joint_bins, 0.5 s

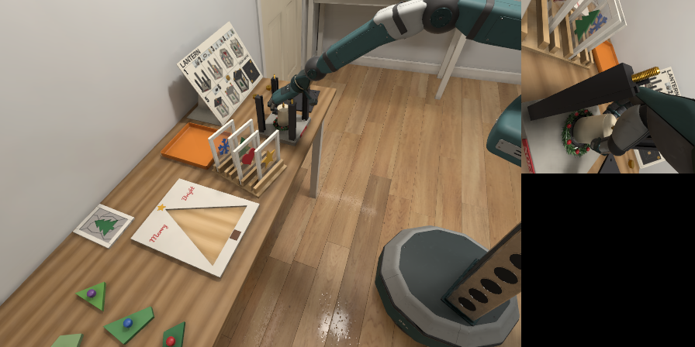R joints -25 73 57 9 -31, 751 317 893, 26 -22 -94, 65 76 0, 43, tips 15 15 125, 21 73 125, 4 73 125. Torso joints 740. Base. Camera 27 901 1567, 57 -35 -74, -60 -79 -9

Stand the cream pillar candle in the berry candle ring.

128 132 125 127 128 75 128 128 128 128 128 128 128 128 128 128 128 128 128
